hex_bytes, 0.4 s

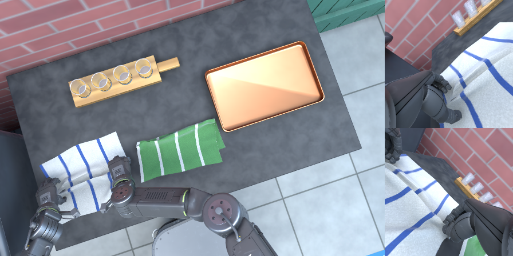R -238 1104 -38, -2 100 2, -43 -3 90, 0, tips 13 36 102, 17 46 106, 4 48 104, -11 41 103, -23 43 92. L -436 1112 -112, 0 100 0, 45 0 -89, 47, tips 12 -10 105, 17 -69 105, 3 -69 105, -10 -70 102, -23 -71 91. Base. Camera 1125, 0 100 9, 100 0 0

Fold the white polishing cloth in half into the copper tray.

800800800800800800FFF8008008008008008008008008008008008008008008007FC8018108008008009CA8097C87FE7FF8398007FE82F7FE80483D8087FF847801800800800
